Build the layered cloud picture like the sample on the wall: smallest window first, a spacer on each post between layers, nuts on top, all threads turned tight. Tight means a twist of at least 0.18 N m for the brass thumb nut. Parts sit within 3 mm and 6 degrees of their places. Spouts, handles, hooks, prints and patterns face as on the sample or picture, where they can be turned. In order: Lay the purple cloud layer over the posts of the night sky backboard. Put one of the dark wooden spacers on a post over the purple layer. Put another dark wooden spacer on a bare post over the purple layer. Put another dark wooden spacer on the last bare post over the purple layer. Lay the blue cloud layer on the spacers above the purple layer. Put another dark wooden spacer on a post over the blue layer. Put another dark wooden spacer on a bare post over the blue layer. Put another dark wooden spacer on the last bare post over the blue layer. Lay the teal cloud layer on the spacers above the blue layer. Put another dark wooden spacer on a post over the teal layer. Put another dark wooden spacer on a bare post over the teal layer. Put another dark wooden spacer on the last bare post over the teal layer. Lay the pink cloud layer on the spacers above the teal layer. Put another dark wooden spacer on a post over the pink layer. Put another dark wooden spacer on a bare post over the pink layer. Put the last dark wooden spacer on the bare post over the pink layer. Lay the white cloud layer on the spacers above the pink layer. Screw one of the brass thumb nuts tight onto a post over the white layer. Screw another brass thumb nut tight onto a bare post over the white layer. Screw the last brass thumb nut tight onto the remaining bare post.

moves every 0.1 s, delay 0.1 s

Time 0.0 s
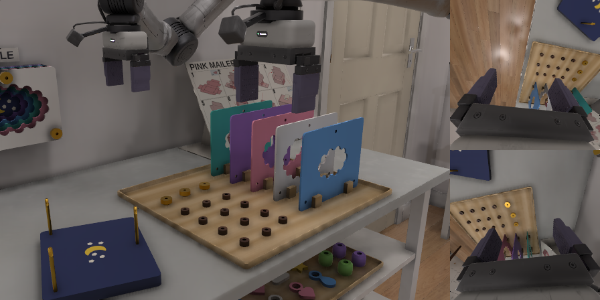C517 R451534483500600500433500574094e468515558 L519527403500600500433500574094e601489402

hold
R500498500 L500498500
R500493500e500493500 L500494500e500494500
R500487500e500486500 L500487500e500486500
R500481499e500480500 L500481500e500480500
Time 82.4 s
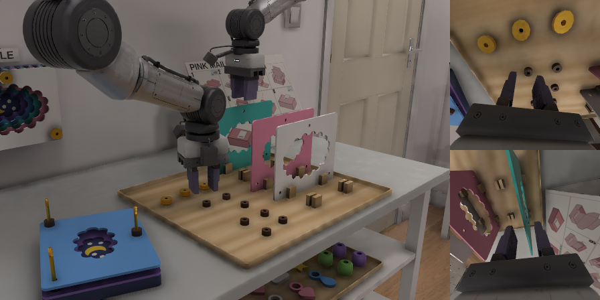C517 R514549532500600500433500574034e567461579 L491586469500600500592500538032e450503409

L500500500
hold
R500501500 L499501500
R500508500 L500505500
R500515500 L500511500
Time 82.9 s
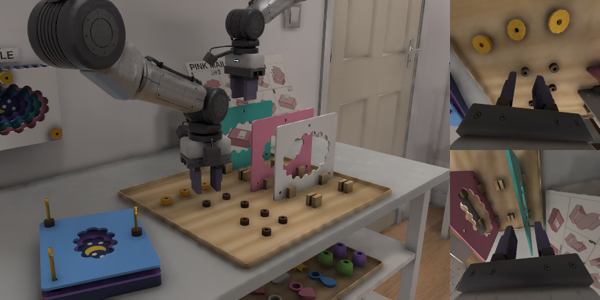C517 R514549532500600500433500574034e567461579 L492586469500600500592500538032e451503409

R500520500 L500516500
R500521500500500500466 L500517500500500500468
R500516500 L500513500e501501508
R500509500 L500508500
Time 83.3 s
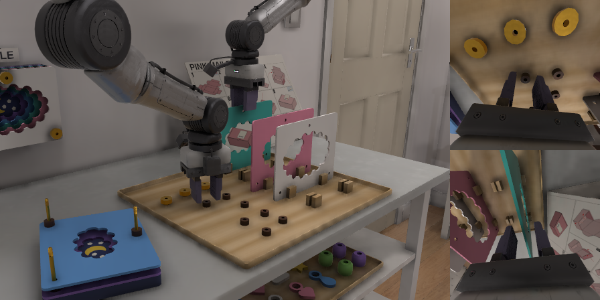C517 R514556532500600500433500574034e566465577 L492592469500600500592500538032e453503412

R500504500
R500501500
hold
hold
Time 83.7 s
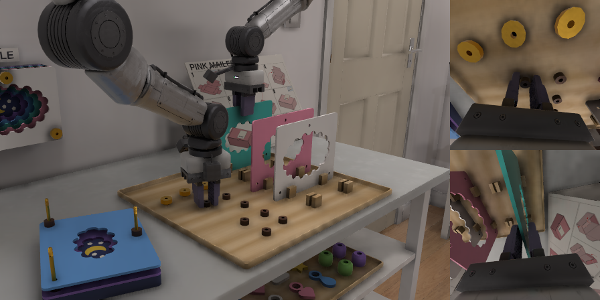C517 R514559532500600500433500574006e565466576 L492594469500600500593500538017e453503413

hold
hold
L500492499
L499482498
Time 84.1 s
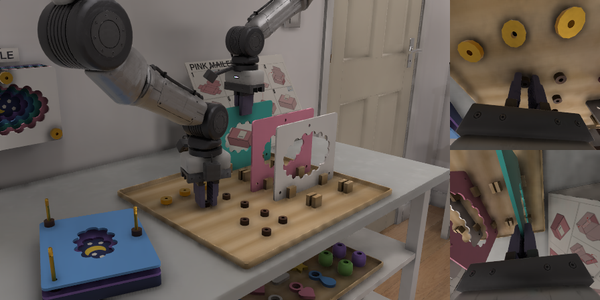C517 R514559532500600500433500574004e565466576 L492594469500600500592500538016e453503413

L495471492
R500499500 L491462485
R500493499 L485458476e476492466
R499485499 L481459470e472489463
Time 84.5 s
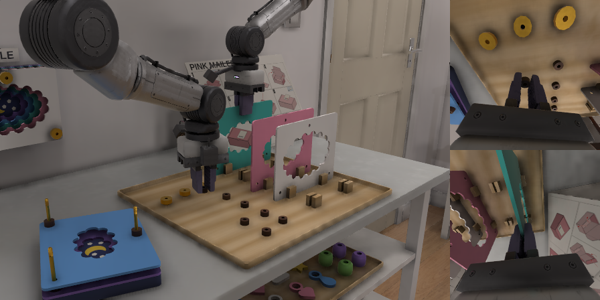C517 R514559532500600500433500574004e565466576 L490583466500600500592500538016e448502405

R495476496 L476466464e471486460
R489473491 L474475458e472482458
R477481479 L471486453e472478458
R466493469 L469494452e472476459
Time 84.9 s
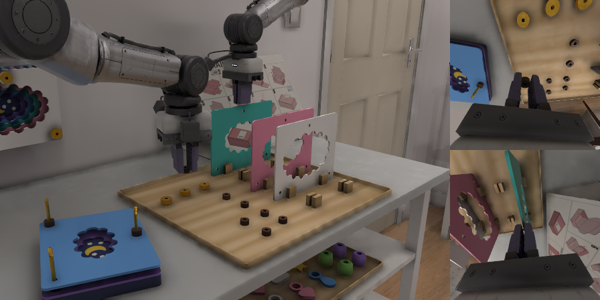C517 R512550530500600500433500574002e566464578 L481568452500600500593500538016e437496388

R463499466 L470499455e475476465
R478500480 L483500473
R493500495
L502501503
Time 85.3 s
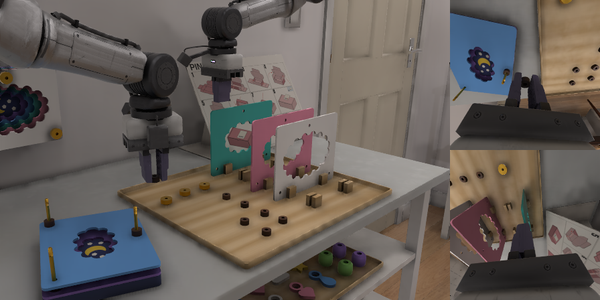C517 R499548518500600499433500574000e558476571 L470567434500600500592500538016e427487374

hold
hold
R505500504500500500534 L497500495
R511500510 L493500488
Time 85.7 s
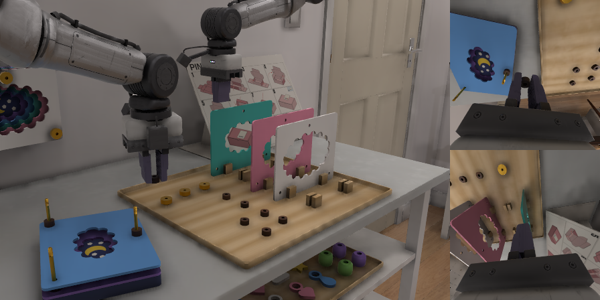C517 R500548519500600500433500574000e558476571 L471567435500600500592500538016e427487374

R516501515 L486500477
R520501518 L480501468
R522501520 L476501461
R522501519 L474501457
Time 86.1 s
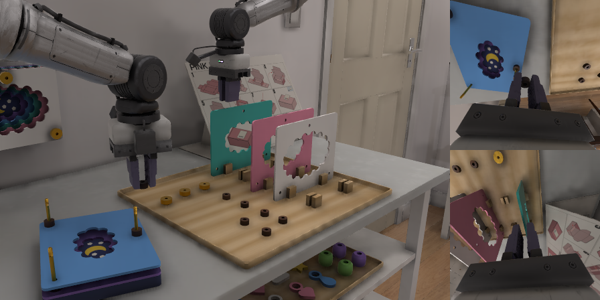C517 R507548526500600500433500574020e564467576 L464567424500600500592500538016e422479365

R518501515 L472501456e480470477
R513501511 L472502456e481470480
R506501506 L472501456e484470481
L473501456e487470482
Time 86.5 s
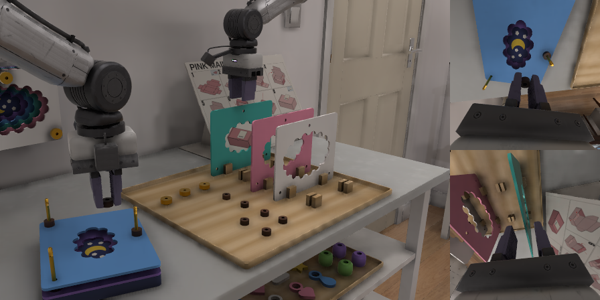C517 R513549531500600500433500574034e567462578 L455567408500600500593500538016e416470358

L474501460e489473485
L477501465e491477489
L483501474
L490501483
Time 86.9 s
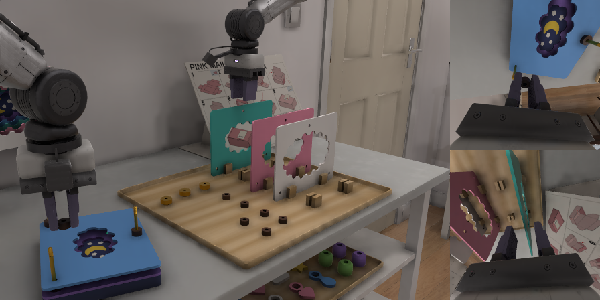C517 R514549532500600500433500574034e567461578 L444568391500600500593500538016e411458351

L495500492
hold
hold
hold
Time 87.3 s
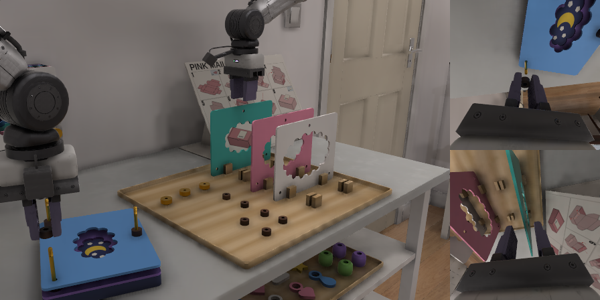C517 R514549532500600500433500574034e567461578 L441568386500600500592500538016e410455350

hold
L500501500
L501503501
L501504502
L501505501
L500506500
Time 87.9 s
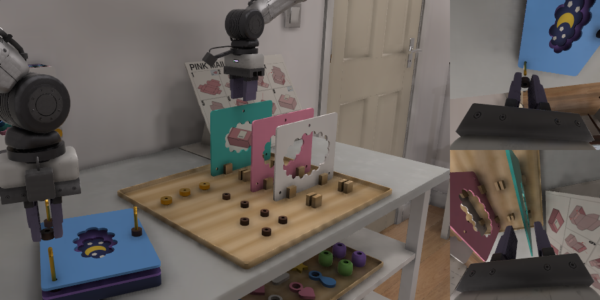C517 R514549532500600500433500574034e567461578 L442569387500600500592500538016e411456351

L500506500
L500505500
L499505500
L500505500
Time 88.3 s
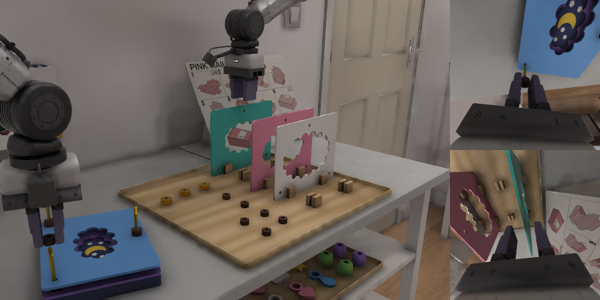C517 R514549532500600500433500574034e567461578 L441572387500600500592500538016e411458351

L500505500
L500505500
hold
L500501500
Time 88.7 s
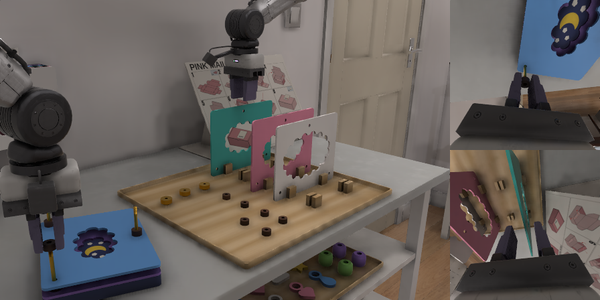C517 R514549532500600500433500574034e567461578 L441573387500600500592500538016e412459352

hold
hold
R501507501 L500509500
R501515502 L500519500
R501521501 L501527500
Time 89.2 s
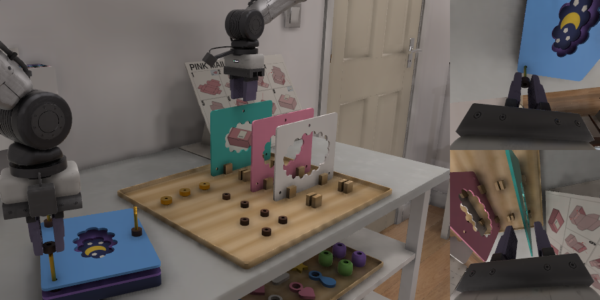C517 R514550532500600500433500574034e567462578 L441575387500600500593500538016e412460352

R501521501501500500466 L501528500500500500510
R501516500 L501519500500500500509
R500509500 L500508500
L499502500
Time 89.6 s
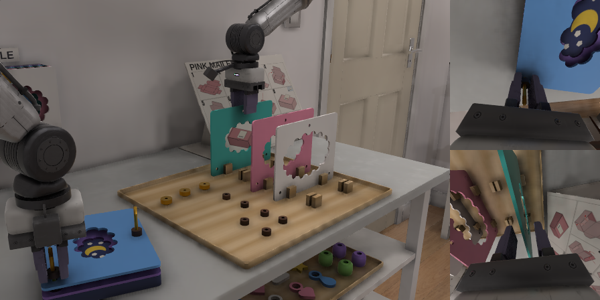C517 R514558532500600501433500574028e566466576 L442585387500600500593500538016e416468356

hold
R500500500
hold
hold
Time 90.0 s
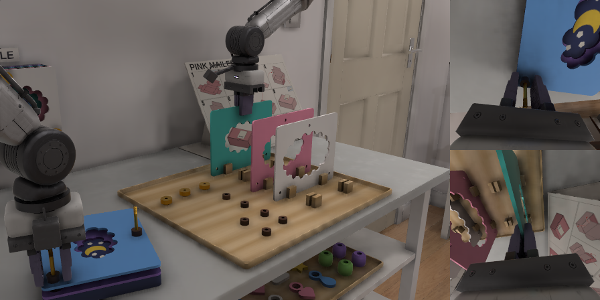C517 R514559532500600500433500574004e566466575 L441586387500600500593500538025e416468356

hold
R500492500 L500495500
R499482499 L500490500
R492475493 L500486500
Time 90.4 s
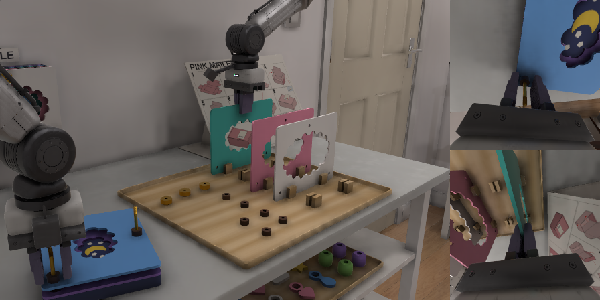C517 R514557532500600500433500574004e566466576 L442584387500600500593500538025e416467356

R483474485 L500483499
R470483473 L500478499
R460493465 L499474501500499500540e489483493
R455499460 L500476508501499498540
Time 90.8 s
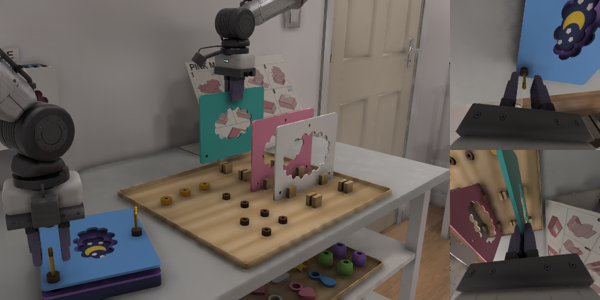C517 R506548524500600501433500574004e564468575 L442576387500600500592500538025e414462353

R455499460e462541473 L502481516502499496540
R456499460 L505485524503499495540
R456499461 L505487528503498494540
R456499460499500500500 L505490530503498493535
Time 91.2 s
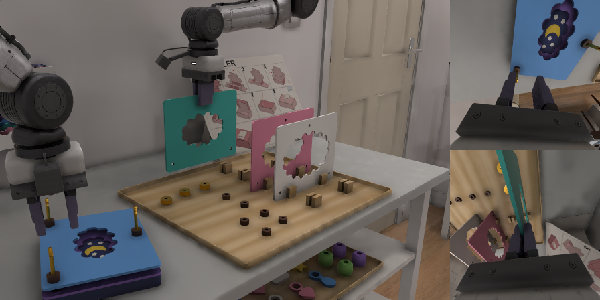C517 R487548507500600501433500574004e549486563 L443568394505600503592494540037e410458352

R459499461498502500500 L506493532503498492500
R469500467497509499500 L506494533504498493500
R483500474495517497500 L506494533504498493500
R496500482493524496500 L507495532504498492500
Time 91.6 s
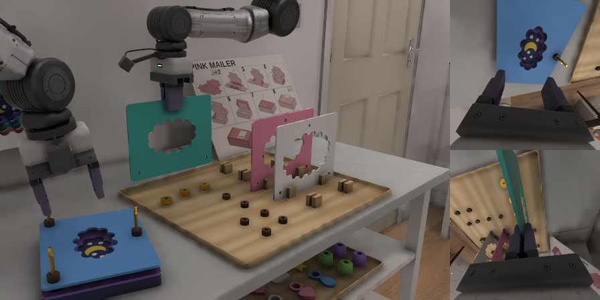C517 R472548491502600496442504582004e533498545 L445565409517598509589481542068e406461357

R504500487491527496500 L506495533504498492500
R508501490490528497500 L506494534504498492500
R509501490489528497500 L506494534504498493500
R508500491488527498500 L506494533504498493500
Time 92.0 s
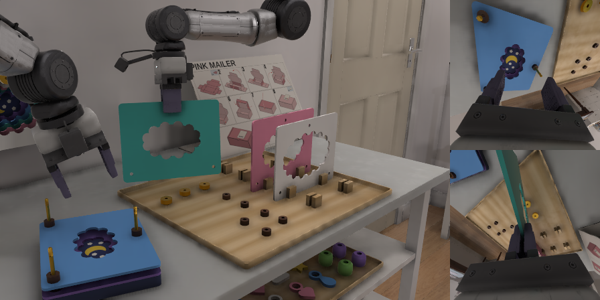C517 R474548486503599483474517595004e539498539 L447563421526595514585470543068e405464361

R507500491487527499500 L506494533504498493500e492509518
R506500491487527501500 L506494533504498492500
R506500491486526502500 L505494533504498492500
R506500491486526504500 L506494532504498492500
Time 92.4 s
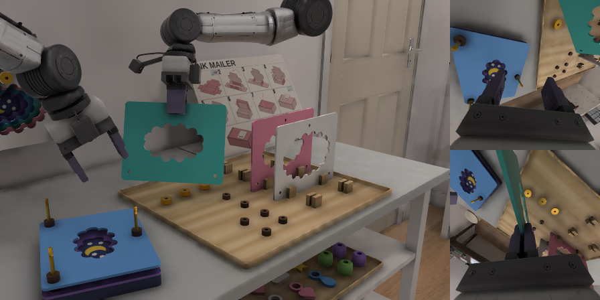C517 R476548482494594465512535593004e551497534 L449560435536591521580459543068e402468368

R505499492486526505500 L506494532504498493500
R505499492487526506500 L506495531504498493500
R504499492487525508500 L506496531504498493500
R504499492487525509500 L508499529504498492500
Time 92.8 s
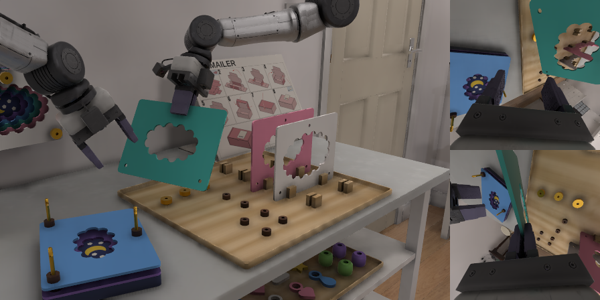C517 R478548479472584454541554574004e565492528 L452558449544585527574448543068e400472375

R504499494488525510500 L509503526504498492500
R504499495489524510500 L509505520503499494500
R503498495491521509500 L508506515502499495500
R502498496493515507500 L507506510502499496500
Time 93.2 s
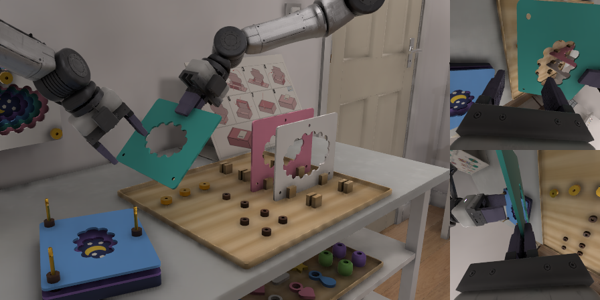C517 R480547477445570455553571546004e578485519 L455559459552579532567439542068e400477383

R501499497495510505500 L506507506502499497500
hold
hold
R500500500500500500500 L500500500
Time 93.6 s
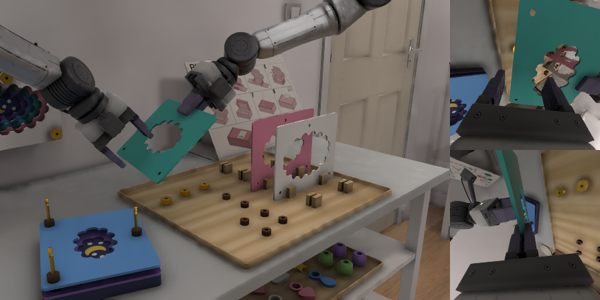C517 R481547476436564459554577535004e582482514 L458561461554577534565436541068e400479386

R500500500
hold
hold
L502504503500500500496
L505509505
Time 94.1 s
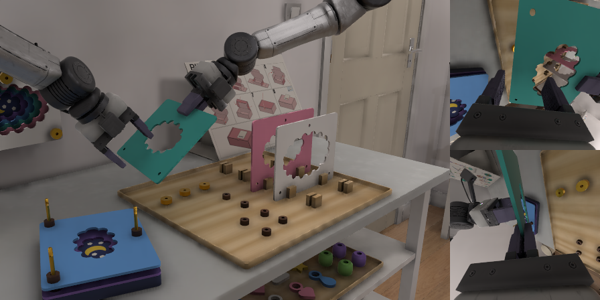C517 R481547476436564459554576535004e582482514 L458561461554577534565436541068e400479386

L508513507500499500500
L509514507
L507511505
L503506503
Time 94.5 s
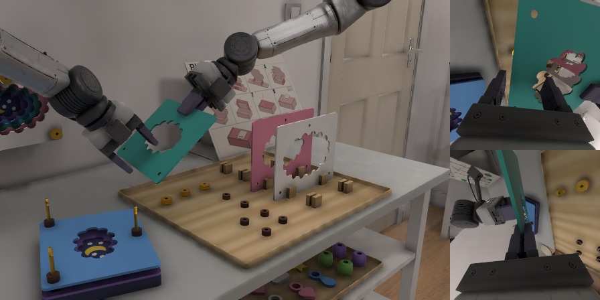C517 R481547476436564459554576535004e582482514 L460566463554577535564436542064e403482390

hold
hold
L500500500500500500460
L500500500500500500460
L500500500500500500460
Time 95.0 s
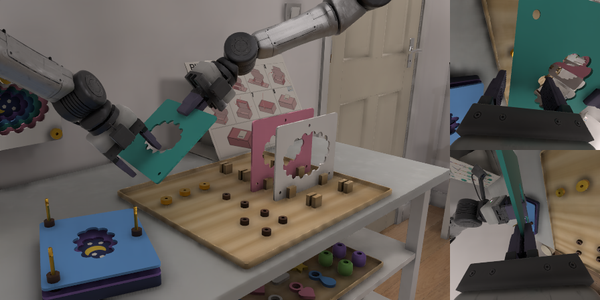C517 R481547476436564459554576535004e582482514 L461568464554577535564436542064e404483391

hold
L500500500500500500460
L500500500500500500460
L500500500500500500490
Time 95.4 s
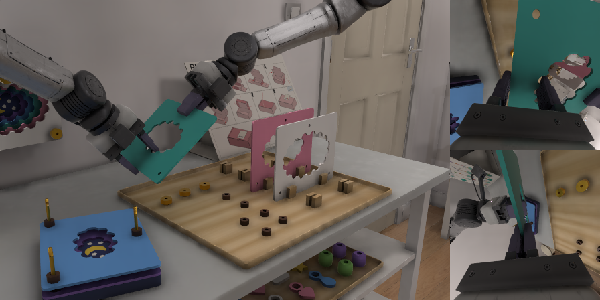C517 R481547476436564459554576535004e582482514 L461568464554577535565436542049e404484391

L500500500500500500490
L500500500500500500490
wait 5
R500500500500500500513
hold
hold
hold
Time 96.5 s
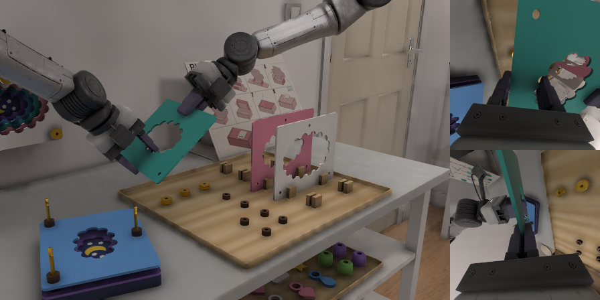C517 R481547476436564459554576535009e582482514 L461568464554577535565436541048e404484391

hold
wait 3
R505495503500500500513
R511489507500500500517 L500499499
R520484511502498500500 L498498495499501502500
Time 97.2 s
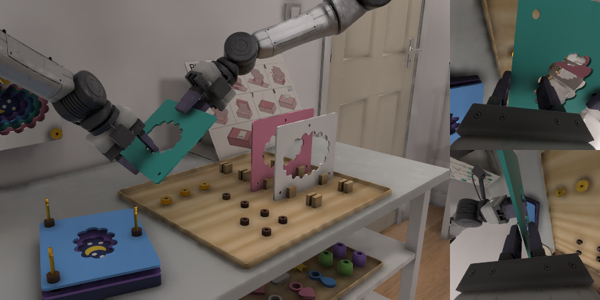C517 R481547476436564459554577535017e582482514 L461568464554577535565436542048e404484391

R524482514504494500500 L495497488496502506500
R526487513508486499500 L488496476493503511500
R525494512512480498500 L483495466492504514500
R526499511515475498500 L477495456491504516500e496483472
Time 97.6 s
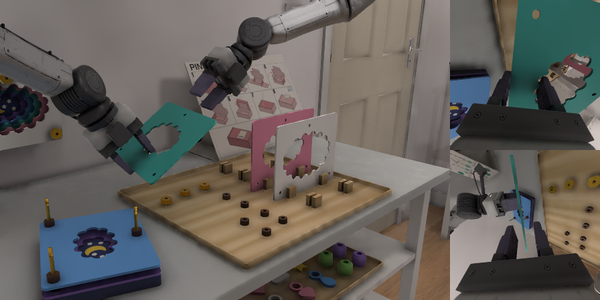C517 R491540481440567457551574545034e589475523 L459567459548583529571444543048e405482386

R527500511516473498500 L475496451491504516500
R528500513517472498500 L475498450492504514500
R527499512517472497500 L476500450493503513500
R528499512517472497500 L476501450494503513500
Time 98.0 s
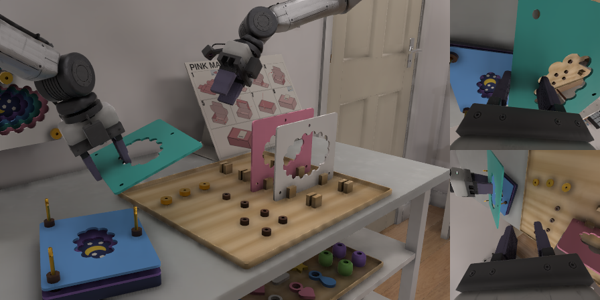C517 R502540486459579455529559576034e589471539 L449565440530594516583466544048e404474374

R527500513516473497500 L476502450494504513500
R528500514516472497500 L476505452493504513500
R527500515517472497500 L478508457494504512500e501487485
R528501515517472498500 L484512468495503510500e502494492
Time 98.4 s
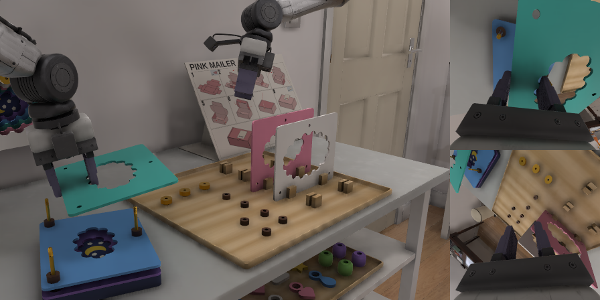C517 R515539493482592465492534594034e587467551 L438566416510599504591490541048e404464362

R529504515516473498500 L490514480497502508500e504502498
R530507517516473497500 L496515491498501505500
R531511518517473497500 L498513497
R529515516515476498500 L499507500
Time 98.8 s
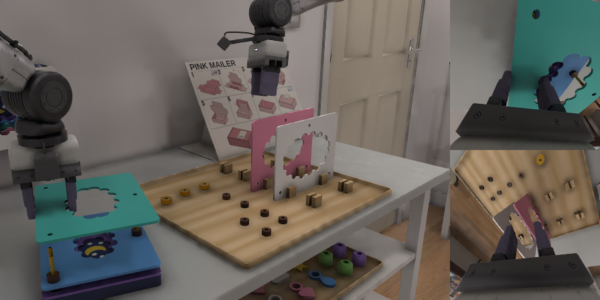C517 R527541500495598483455513589034e587464555 L435572409500600500592500539048e406466362

R527517515512481498500
R520515511508487498500
R513511508505491499500
R507506504503495500500
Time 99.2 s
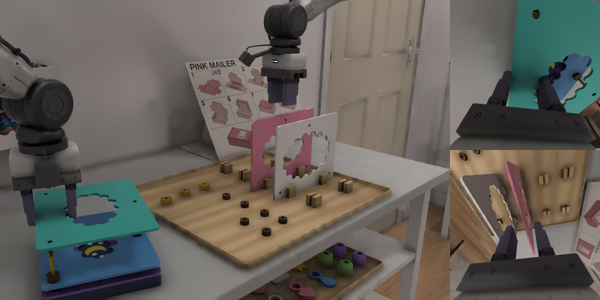C517 R536547505500600498436502577034e588462556 L434573409500600500592500539048e406467362

hold
hold
hold
hold
L500501499
